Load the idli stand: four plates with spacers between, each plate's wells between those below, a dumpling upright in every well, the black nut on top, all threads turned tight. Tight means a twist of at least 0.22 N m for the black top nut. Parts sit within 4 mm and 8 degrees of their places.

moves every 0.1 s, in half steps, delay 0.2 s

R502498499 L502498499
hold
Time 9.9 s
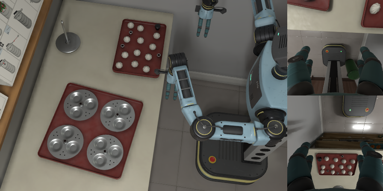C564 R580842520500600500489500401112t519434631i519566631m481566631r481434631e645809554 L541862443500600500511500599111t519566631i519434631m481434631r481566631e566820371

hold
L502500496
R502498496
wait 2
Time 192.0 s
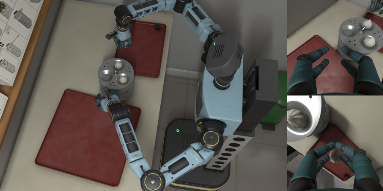C564 R477859497494600495442500581000t519494630i519507630m481523631r481478631e550814530 L463855423467567566589500545028t519522631i519478631m481477631r481523631e516823318

R424468340
R437482342499502503500
R460512365499502503500
R483542398e466508432
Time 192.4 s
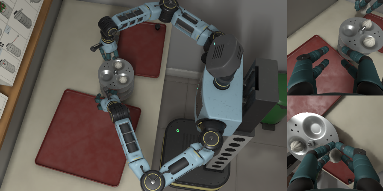C564 R464852476494600496443500582000t519494630i519507630m481523631r481478631e532810512 L463855422467567566589500545028t519522631i519478631m481477631r481523631e516823318

R499558440
R506556475
R506538494
R503520501
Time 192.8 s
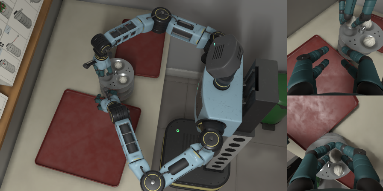C564 R457855454493600496444499583000t519494630i519507630m481523631r481478631e525810498 L463855422467567566589500545028t519522631i519478631m481477631r481523631e516823318

hold
R503502501
hold
hold
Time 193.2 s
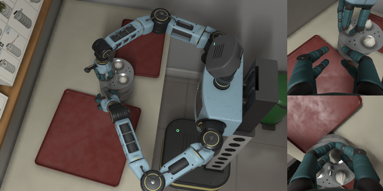C564 R458860453493600496444500583000t519494630i519507630m481523631r481478631e525812499 L463855422467567566589500545028t519522631i519478631m481477631r481523631e516823318

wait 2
R501502502
R502504503i500497499
Rt500496500i500502500m500498499r500501499
R501496502t500486501i500512501m500502500r500497500
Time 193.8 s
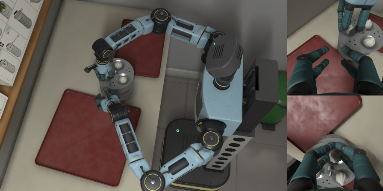C564 R458860453493600495444500583000t519494630i519507630m481523631r481478631e525812499 L463855422467567566589500545028t519522631i519478631m481477631r481523631e516823318

R497468502500502500500t500481501i500519501m500504501r500495501
R495440510500508500500t500490500i500510500m500497500r500503500
R506436552500530500500t500493500i500508500m500500501r500499500
R525448602501554497500
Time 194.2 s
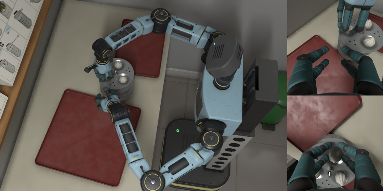C564 R457860454493600495444500583018t519482631i519517631m481524631r481476631e525812499 L463855422467567566589500545028t519522631i519478631m481477631r481523631e516823318

R545476643501574497500m500502500
R562496664501584497500
R574514668501588497500
R584526665501590495500
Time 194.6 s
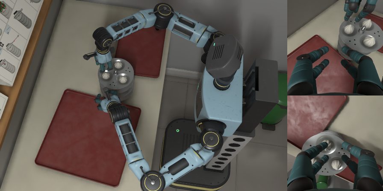C564 R459851466493600497464500593032t519476631i519524631m481524631r481476631e529809506 L463855422467567567589500545028t519522631i519478631m481477631r481523631e516823317

R591538658501592495500
R596546650501592495500
R603554643500592496500
R611562636500590496500
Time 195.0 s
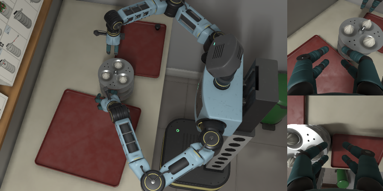C564 R469853489493600500505500600033t519475631i519524631m481525631r481475631e543811524 L463855422467567566589500545028t519522631i519478631m481477631r481523631e516823318

R615566631497588495500
R616570626497588495500
R617572623498588497500
R619574622498588497500
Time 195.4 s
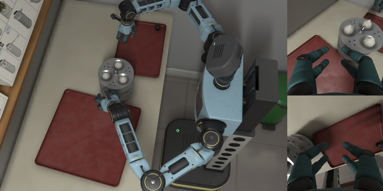C564 R485862512495600502552500585033t519475631i519524631m481525631r481475631e562816537 L463855423467567566589500545028t519522631i519478631m481477631r481523631e516823318

R619572622498588497500
R617570623498586497500
R615570620498586497500
R610568616499582498500
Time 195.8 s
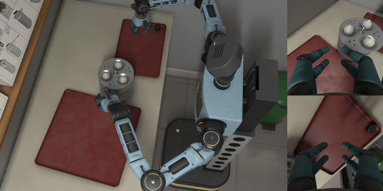C564 R505875534498600501589501546033t519475631i519524631m481525631r481475631e582819542 L463855423467567566589500545028t519522631i519478631m481477631r481523631e516823318

R596558601499572498500
R577544580500556500500
R549528550500536500500
R526514524
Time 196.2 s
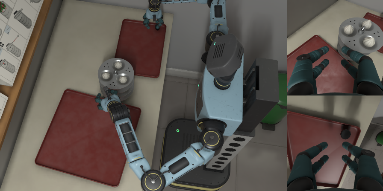C564 R522886553500600500600500502033t519475631i519524631m481525631r481475631e597819542 L463855423467567566589500545028t519522631i519478631m481477631r481523631e516823318

hold
hold
hold
R501516497
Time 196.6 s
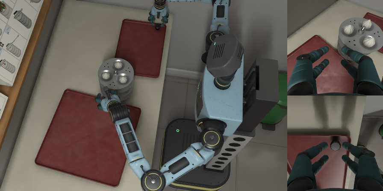C564 R528890560500600500599500486033t519475631i519524631m481525631r481475631e601819541 L463855423467567566589500545028t519522631i519478631m481477631r481523631e516823318

R501534497t500506500i500495500m500495500r500505500
R501548495
R501548495t500506500i500495500m500495500
R502534496t500506500i500495500m500495500r500505500
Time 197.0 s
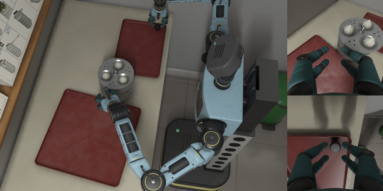C564 R528892560500600500599500486031t519477631i519524631m481524631r481476631e600819541 L463855423467567566589500545028t519522631i519478631m481477631r481523631e516823318

Rt500506500i500495500m500495500r500505500
R502506499t500506500i500495500m500495500
Rt500506500i500495500m500495500r500505500
Rt500501500i500495500m500501500r500505500
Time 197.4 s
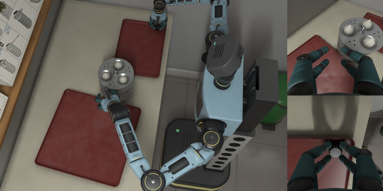C564 R528899559500600500599500487015t519486631i519516631m481517631r481483631e599819542 L463855423467567566589500545028t519522631i519478631m481477631r481523631e516823318

Ri500499500m500501500
Rt500504498i500496498m500495498r500503499
Rt500509497i500490496m500488497r500508497
Rt500512495i500485493m500483494r500513494
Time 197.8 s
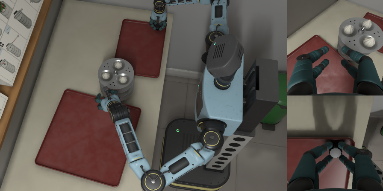C564 R528899559500600500599500487011t519487632i519514632m481517631r481486631e599819542 L463855423467567566589500545028t519522631i519478631m481477631r481523631e516823318

Rt500509496i500487495m500486495r500511495
R501494497t499506497i500491496m500489496r500509496
R501484497
R500462496500498500500t499506498
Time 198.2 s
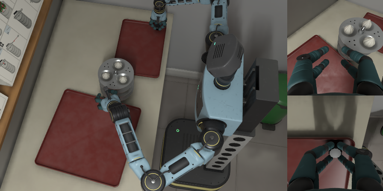C564 R528899559500600500599500487005t519491630i519512630m481514631r481487631e599819542 L463855423467567566589500545028t519522631i519478631m481477631r481523631e516823318

R498434492500494500500e512502497 Le499500503
R487410475500474500500
R472396447500440500500
R457394418500406500500t500508497i500489496m500487495r500511496
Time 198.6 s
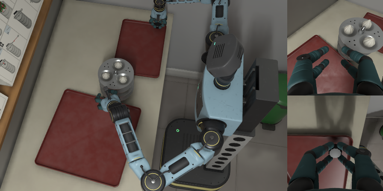C564 R528894559500600500599500487005t519490630i519512630m481514631r481486631e600819541 L463855423467567566589500545028t519522631i519478631m481477631r481523631e516823318

R444396396500380500500i500487495m500486494r500513495
R437400384500366500500t499509496m500485494
R435402378499358498500i500487494
R433406374499356498500e413488504
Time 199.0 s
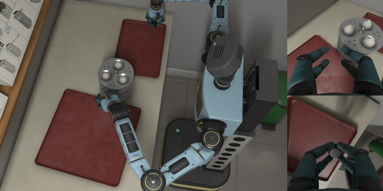C564 R522878549500600500596500528005t519491630i519512630m481514631r481487631e598819542 L463855423467567566589500545028t519522631i519478631m481477631r481523631e516823318

R433410374500354500500e404480500 Le499494498
R432416373500356500500e395476493 Le501502497
R431426371500356500500e387472484
R430434369499356498500e383476477
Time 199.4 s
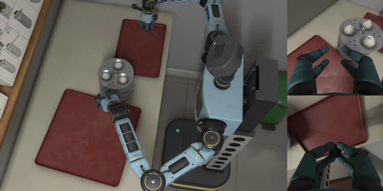C564 R510862527500600500540499592004t519491630i519512630m481514631r481487631e586818542 L463855423467567566589500545028t519522631i519478631m481477631r481523631e516823318

R428444366497356499500e379474466
R427454364497356499500
R427464360498356501500
R426474358498356501500
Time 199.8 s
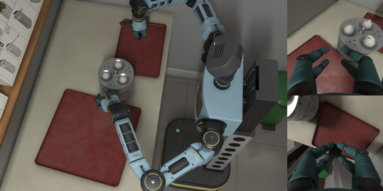C564 R499852507501600501463500593004t519491630i519511630m481514631r481487631e568814539 L463855423467567566589500545028t519522631i519478631m481477631r481523631e516823318

R423484355498356501500
R421492354498358501500
R421496354498358501500e391486398
R427498364498370501500
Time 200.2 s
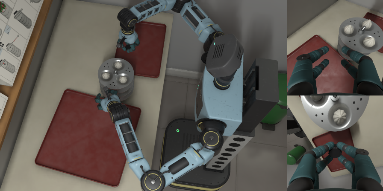C564 R487847484501600501408500539004t519491630i519511630m481514631r481487631e549810529 L463855423467567566589500545028t519522631i519478631m481477631r481523631e516823318

R439500385498388501500
R457500418498420501500
R476502453498454501500
hold
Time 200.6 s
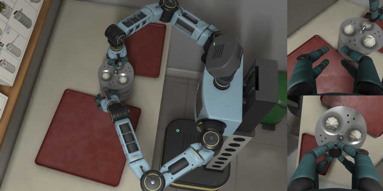C564 R476847465501600501403501477004t519491630i519511630m481514631r481487631e533808513 L463855422467567566589500545028t519522631i519478631m481477631r481523631e516823318

Rt499507497i500489495m500488495r500511495
R501498502499498503500t499505498i500492497m500490496r500509497
R503498501
hold
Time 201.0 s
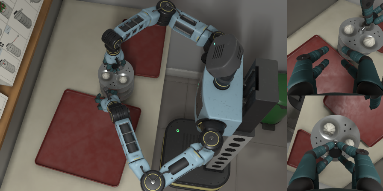C564 R473847459501600500409501458004t519491630i519512630m481514631r481487631e530808508 L463855422467567566589500545028t519522631i519478631m481477631r481523631e516823318

hold
R501506502
R501514502
R501520502
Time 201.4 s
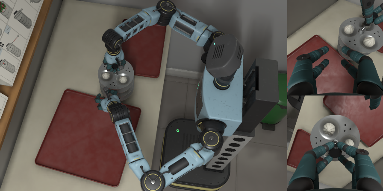C564 R473847459500600500409500458005t519491630i519512630m481514631r481486631e530808508 L463855422467567566589500545028t519522631i519478631m481477631r481523631e516823318

R503522501
R503520501
R503520501
R503514501
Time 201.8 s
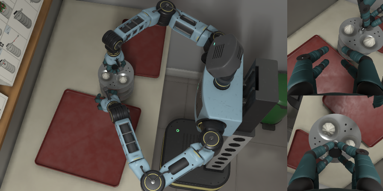C564 R473850460500600500409500458005t519491630i519512630m481514631r481486631e530810509 L463855422467567566589500545028t519522631i519478631m481477631r481523631e516823318

hold
Rt499507497i500490496m500489496r500510496
Ri500489495m500488495r500511495
Rt499508497i500488495m500486495r500513495
Rt499509496i500487494m500486494r500513494
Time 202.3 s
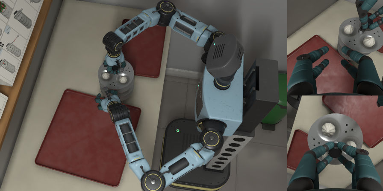C564 R473852460500600500409500458005t519491630i519512630m481514631r481487630e530811509 L463855422467567566589500545028t519522631i519478631m481477631r481523631e516823318

R501502502500516500500
R501502502500546500500
R501502502500584500500r500513495
R501502502500618500500
R501502502500642500500
R501502502500654500500
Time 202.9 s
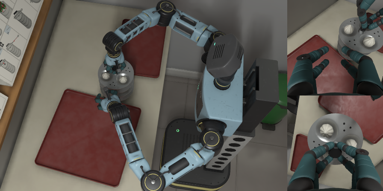C564 R473852460500600500403500475004t519491630i519511630m481514631r481487630e530811509 L463855422467567566589500545028t519522631i519478631m481477631r481523631e516823318

R501502502500658500500
R503502501500660500500
R503504501501660502500e503490501
R503504501501660502500
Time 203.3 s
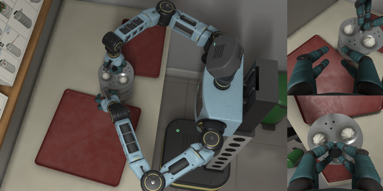C564 R473852460500600500414500551004t519491630i519511630m481514631r481487630e530810509 L463855422467567566589500545028t519522631i519478631m481477631r481523631e516823318

R503502501501660502500
R503502501500660500500
R503502501500660500500
R503502501500660500500
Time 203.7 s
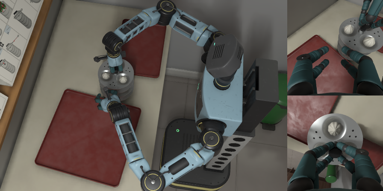C564 R473852460500600500483500599004t519491630i519511630m481514631r481487630e530809509 L463855422467567566589500545028t519522631i519478631m481477631r481523631e516823318

R503502501500660500500
R504504500500660500500
R503504498500660500500
R503502498500660500500
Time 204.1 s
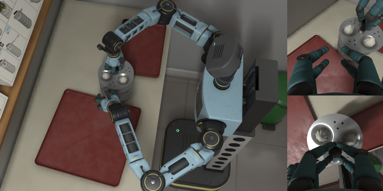C564 R473852460500600500564500577004t519491630i519511630m481514631r481487630e530808509 L463855422467567566589500545028t519522631i519478631m481477631r481523631e516823318

R503502498502662499500
R502502499502662499500
R502504499502660499500e500488496
R502504499500660500500
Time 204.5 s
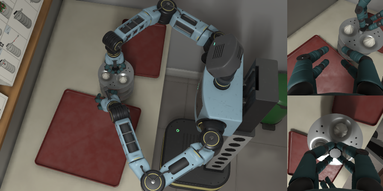C564 R473853460500600500600500501004t519491630i519511630m481514630r481487630e531808509 L463855423467567566589500545028t519522631i519478631m481477631r481523631e516823318

R502504499500660500500
R502502499500660500500
R501502497502660499500
R501504497502660499500
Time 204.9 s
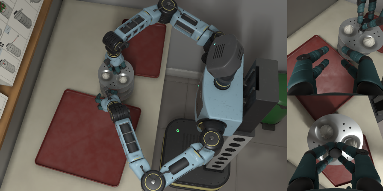C564 R473853460500600500566500424004t519491630i519511630m481514630r481487630e531806509 L463855422467567566589500545028t519522631i519478631m481477631r481523631e516823318

R502504499500652500500t499506497i500490495m500488495r500510495
R500504500500634500500t499498499i500498498m500497498r500502498
R500504500500602500500t499489501i500509501m500506501r500493501
R500502500500562500500t499487501i500512501m500510501r500490501
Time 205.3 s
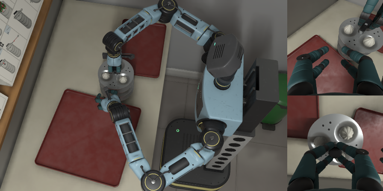C564 R473853460500600500486500401004t519491630i519511630m481514630r481487630e531805509 L463855422467567566589500545028t519522631i519478631m481477631r481523631e516823318

Rt500487501i500513502m500510501r500489502
Rt500493500i500508501r500493501
Rt500498500i500503500m500503500r500497500
Rt500501500
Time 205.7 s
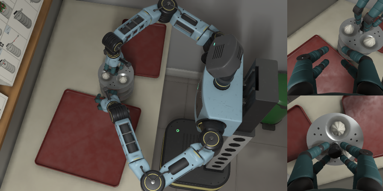C564 R473853460500600500445500417027t518478631i519521631m481521631r481479631e531804509 L463855422467567566589500545028t519522631i519478631m481477631r481523631e516823318

Rm500499500r500501500
hold
R504500502
hold
hold
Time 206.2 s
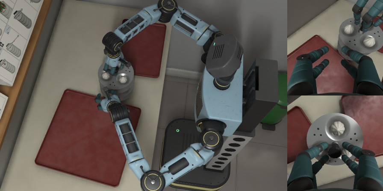C564 R473853460500600500444500417031t519476631i519524631m481523631r481476631e531804509 L463855422467567566589500545028t519522631i519478631m481477631r481523631e516823318

hold
hold
R501498502500470500500
R501498502500434500500
R503498501500392500500
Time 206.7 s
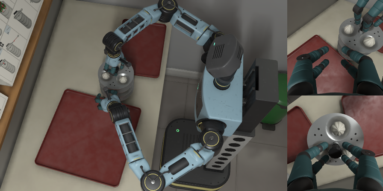C564 R473853460500600500444500417031t519477631i519524631m481523631r481477631e531804509 L463855422467567566589500545028t519522631i519478631m481477631r481523631e516823318

R502500499500366500500
R502500499500348500500
R502500499500340500500
R503500501500338500500e495504496
